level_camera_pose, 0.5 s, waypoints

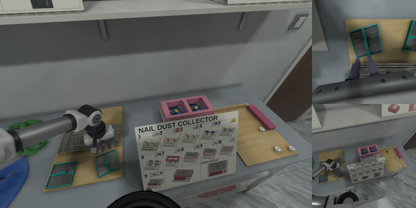R -231 592 321, 1 100 -1, -92 0 -40, 22. Base. Camera 674, 0 70 72, 100 0 0
R442648330501600499408500460022 B500500500

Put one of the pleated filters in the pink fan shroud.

R441649320501600499408500460022
